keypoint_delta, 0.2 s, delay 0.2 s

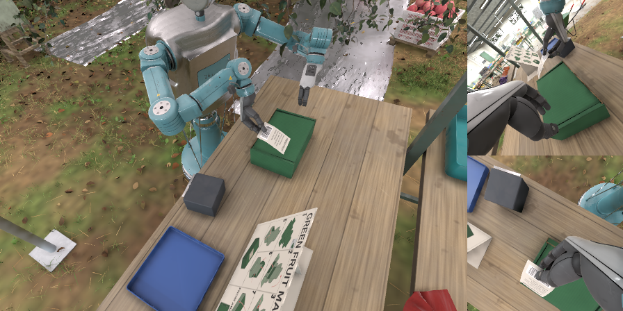R 63 623 611, 64 41 -65, -38 91 20, 0, tips 16 40 124, 21 52 125, 4 51 125. L 236 632 783, 0 100 0, 32 0 95, 30, tips 15 -24 125, 21 -69 125, 4 -69 125. Base. Camera 810, -5 78 63, 100 6 0

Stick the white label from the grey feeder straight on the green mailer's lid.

R557517560500500501501500501t500507498i500496498m500498499 L500500500501499504499499496t500500500i500500500m500499500 B500500500
